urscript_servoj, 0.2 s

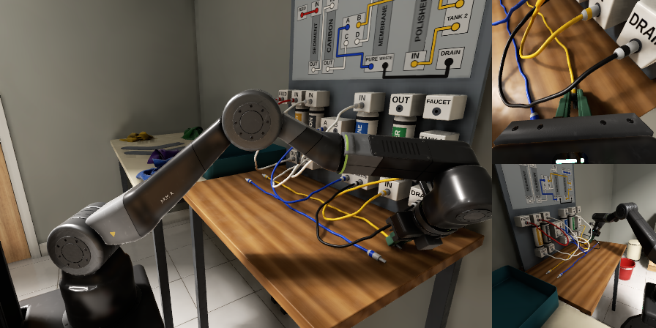R joints 35 61 34 39 94 -102, 666 -310 816, 25 59 -76, 92 -39 0, 12. Torso joints 273. Base. Camera 90 -628 1171, 47 83 -29, 87 -50 -1
servoj([0.6064, 1.0587, 0.5927, 0.6875, 1.6371, -1.7784])
rq_move(226)
set_torso([0.273])
set_base([0.000, 0.000, 0.0000])

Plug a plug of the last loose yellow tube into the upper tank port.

servoj([0.6057, 1.0588, 0.5936, 0.6874, 1.6360, -1.7784])
rq_move(236)
set_base([0.000, 0.000, 0.0001])
